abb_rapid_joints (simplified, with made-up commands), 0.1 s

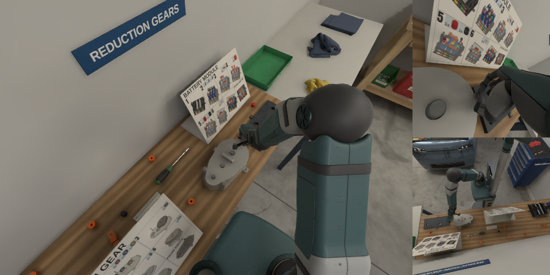R joints -41 44 118 -20 0, 450 353 76, 1 1 -100, 76 65 2, 0, tips 15 35 107, 21 55 109, 7 44 72. Torso joints 765. Base. Head 38 59. Camera -6 214 841, 40 32 -86, 62 -79 0
MoveAbsJ [-40.5,43.8,118.0,-20.0,0.1], v10, fine, tool0;
g_MoveTo 0.0;
Set_thumb [15.0,35.2,106.7];
Set_index [21.0,54.6,108.8];
Set_middle [6.6,44.4,71.8];
Set_torso [764.9];
Set_base [0.0,0.0,0.0];
Set_head [38.2,59.0];

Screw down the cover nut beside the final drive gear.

MoveAbsJ [-40.5,43.9,118.0,-20.1,0.1], v10, fine, tool0;
g_MoveTo 0.5;
Set_thumb [20.0,40.2,103.7];
Set_index [19.6,50.1,106.0];
Set_middle [6.6,44.3,71.9];
